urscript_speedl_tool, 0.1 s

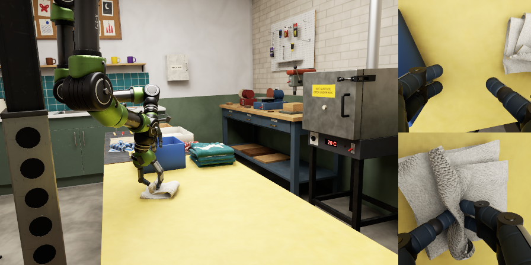R -180 389 1108, 40 92 -3, 91 -40 -11, 5, tips 0 -20 143, 12 2 146, -12 3 147. L -201 276 1276, 10 99 3, -9 4 -100, 53, tips 0 35 145, 12 -34 147, -12 -35 147. Base. Camera 1227, -1 17 99, 100 4 0

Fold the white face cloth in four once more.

speedl(in_tool([-0.001, -0.011, -0.003, 0.00, 0.00, 0.00]), a=5) # right
rq_move(176) # right
set_thumb([0.000, -0.046, 0.010]) # right
set_index([0.000, 0.076, 0.002]) # right
set_middle([0.000, 0.063, -0.002]) # right
speedl(in_tool([0.000, 0.000, 0.000, 0.00, 0.00, 0.00]), a=5) # left
rq_move(149) # left
set_thumb([0.000, 0.000, 0.000]) # left
set_index([0.000, 0.000, 0.000]) # left
set_middle([0.000, 0.000, 0.000]) # left
set_base([0.000, 0.000, 0.00])
